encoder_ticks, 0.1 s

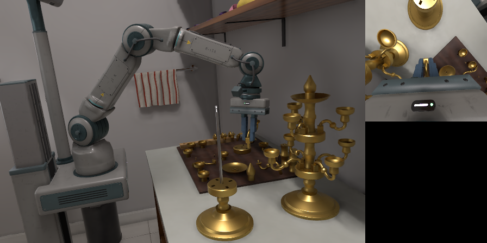R joints 30 36 8 78 -12 71 115, 566 -268 202, -11 -8 -99, -72 70 2, 13. Torso joints 512. Base. Camera 209 -1083 479, 18 96 -23, 97 -21 -10
2392,2454,2138,2939,1909,2854,3357,13,512,0,0,2048

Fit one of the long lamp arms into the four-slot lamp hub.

2415,2464,2101,2926,1902,2903,3477,0,512,0,0,2048
